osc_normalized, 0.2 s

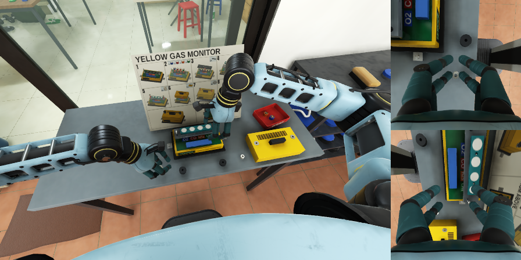R 399 -130 124, 1 17 -99, 100 -1 1, 54, tips 19 -35 131, 19 35 131, -19 35 131, -19 -35 131. L 329 61 48, 1 -46 -89, -100 -2 0, 9, tips 19 12 131, 19 -12 131, -19 -14 132, -19 14 132. Base. Head -11 56. Camera 123 -13 551, 55 -11 -83, -19 -98 0

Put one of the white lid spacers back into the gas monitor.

[-0.141, -0.171, -0.112, 0.132, 0.000, -0.011, 0.04, 0.000, 0.000, 0.000, 0.000, 0.000, 0.000, 0.000, 0.000, 0.000, 0.000, 0.000, 0.000, 0.173, -0.135, 0.168, 0.002, 0.000, -0.014, 0.84, 0.000, 0.000, 0.000, 0.000, 0.000, 0.000, 0.000, 0.000, 0.000, 0.000, 0.000, 0.000, 0.000, 0.000, 0.000, 0.000, 0.000]
